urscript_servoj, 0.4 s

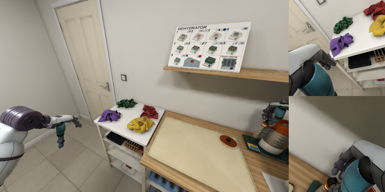R joints 67 58 -36 67 57 -68 11, 811 -659 248, 2 0 -100, 98 -22 2, 22, tips 21 37 153, 34 79 154, 8 78 154. L joints -9 46 43 131 53 -91 15, 418 551 212, 0 0 -100, -98 -18 0, 119, tips 21 14 152, 30 -130 154, 6 -130 154. Torso joints 555. Base. Camera 134 22 684, 86 22 -47, 25 -97 0
servoj([1.1747, 1.0080, -0.6325, 1.1719, 0.9980, -1.1846, 0.1870]) # right
rq_move(208) # right
set_thumb([0.021, 0.037, 0.153]) # right
set_index([0.034, 0.079, 0.154]) # right
set_middle([0.008, 0.078, 0.154]) # right
servoj([-0.1628, 0.8014, 0.7480, 2.2905, 0.9232, -1.5906, 0.2562]) # left
rq_move(0) # left
set_thumb([0.021, 0.014, 0.152]) # left
set_index([0.030, -0.130, 0.154]) # left
set_middle([0.006, -0.130, 0.154]) # left
set_torso([0.555])
set_base([0.000, 0.000, 0.0000])

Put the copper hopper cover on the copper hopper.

servoj([1.1154, 1.0705, -0.6072, 1.2845, 0.9978, -1.1263, 0.2497]) # right
set_index([0.033, 0.079, 0.154]) # right
servoj([-0.1638, 0.8002, 0.7519, 2.2936, 0.9245, -1.5919, 0.2559]) # left
set_base([0.000, 0.000, 0.0003])
